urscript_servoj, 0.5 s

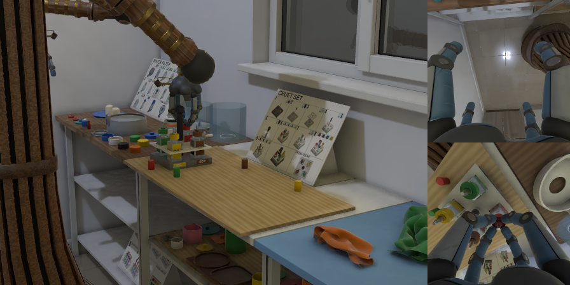R joints 18 45 -86 95 45 -96 67, 551 89 156, 0 0 -100, 100 9 0, 24, tips 0 -21 179, 22 0 179, 0 22 179, -22 1 179. L joints 20 68 101 131 -66 -96 -21, 110 655 309, 0 0 -100, 66 -75 0, 195, tips 0 110 179, 110 0 179, 0 -110 179, -110 0 179. Torso joints 561. Base. Camera -548 -2062 698, 48 84 -25, 87 -49 0
servoj([0.3131, 0.7822, -1.4974, 1.6540, 0.7841, -1.6777, 1.1702]) # right
rq_move(224) # right
set_thumb([0.000, -0.021, 0.179]) # right
set_index([0.022, 0.000, 0.179]) # right
set_middle([0.000, 0.022, 0.179]) # right
set_ring([-0.022, 0.001, 0.179]) # right
servoj([0.3577, 1.1849, 1.7583, 2.2785, -1.1521, -1.6837, -0.3583]) # left
rq_move(0) # left
set_thumb([0.000, 0.110, 0.179]) # left
set_index([0.110, 0.000, 0.179]) # left
set_middle([0.000, -0.110, 0.179]) # left
set_ring([-0.110, 0.000, 0.179]) # left
set_torso([0.561])
set_base([0.000, 0.000, 0.0000])

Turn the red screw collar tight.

servoj([0.3042, 0.7317, -1.4369, 1.6633, 0.7267, -1.7274, 1.4475]) # right
rq_move(223) # right
set_thumb([0.000, -0.022, 0.178]) # right
set_index([0.021, 0.000, 0.179]) # right
set_ring([-0.022, 0.000, 0.178]) # right
servoj([0.3566, 1.1854, 1.7577, 2.2794, -1.1530, -1.6839, -0.3580]) # left
set_base([0.000, 0.000, 0.0001])
